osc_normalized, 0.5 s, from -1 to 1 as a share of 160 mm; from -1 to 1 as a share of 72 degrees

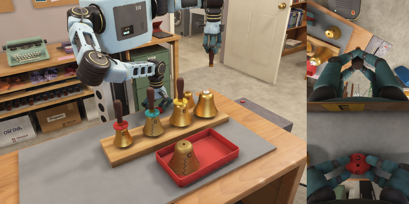R 302 -63 14, 0 0 -100, -34 -94 0, 29, tips 18 -23 109, 19 23 109, -19 23 109, -19 -23 109. L 408 216 249, 0 0 -100, -9 100 0, 0, tips 19 4 130, 19 -5 131, -19 -4 130, -19 5 130. Base. Camera 946 -747 599, -61 62 -49, 74 67 -6

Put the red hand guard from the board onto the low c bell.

[0.279, 0.244, 0.378, 0.000, 0.000, 0.000, 0.74, 0.000, 0.000, 0.000, 0.000, 0.000, 0.000, 0.000, 0.000, 0.000, 0.000, 0.000, 0.000, 0.000, 0.000, 0.000, 0.000, 0.000, 0.000, 1.00, 0.000, 0.000, 0.000, 0.000, 0.000, 0.000, 0.000, 0.000, 0.000, 0.000, 0.000, 0.000, 0.000, 0.000, 0.000]
